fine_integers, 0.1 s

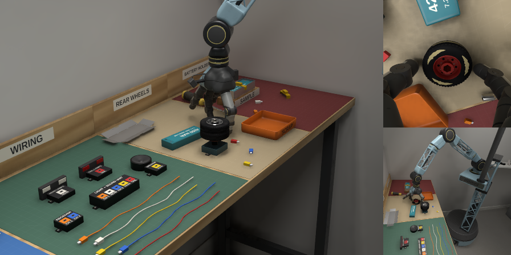R 437 615 31, 0 -1 -100, 94 33 0, 89, tips 0 -58 176, 30 124 158, 0 54 178, -30 122 160. Base. Camera -1208 876 712, 92 -10 -39, -11 -99 -2
43705,61532,3137,18172,25605,-116,8908,0,-5838,17581,3034,12359,15786,0,5400,17820,-3034,12161,15982,0,0,0

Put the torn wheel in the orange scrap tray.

43713,61568,2602,18178,25605,-70,9362,0,-5985,17574,3034,12495,15704,0,5725,17818,-3034,12521,15619,-5,3,1
